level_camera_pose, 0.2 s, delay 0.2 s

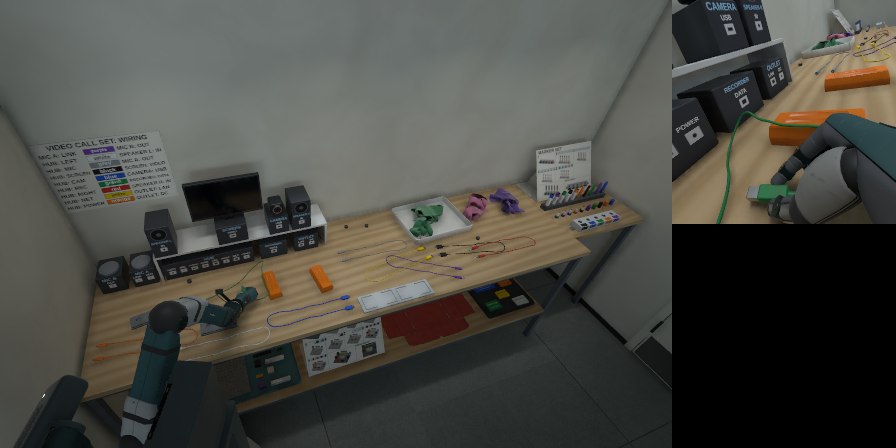R -352 1262 1002, -36 57 74, 90 0 44, 2, tips 7 34 124, 16 56 126, 7 45 62. Base. Camera 1282, 2 66 75, 100 -3 0
R412816500464557574590500544002t500500500i500500500m500500500 B500500500

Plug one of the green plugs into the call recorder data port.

R412816500464557574590500544004t500498500i500502500
